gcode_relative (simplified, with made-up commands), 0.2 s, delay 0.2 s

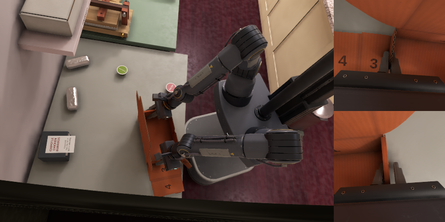R 541 -128 22, 56 -9 -82, -10 -99 4, 19. L 560 98 18, 38 -3 -92, -5 -100 1, 3. Base. Camera 739 267 1027, -26 -35 -90, -94 29 15

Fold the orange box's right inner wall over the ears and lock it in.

T1 G91 G1 X-0.3 Y-0.2 Z0.4 A0.0 B0.0 C0.0 S16.0
T2 G91 G1 X0.0 Y0.0 Z0.0 A0.0 B0.0 C0.0 S0.2
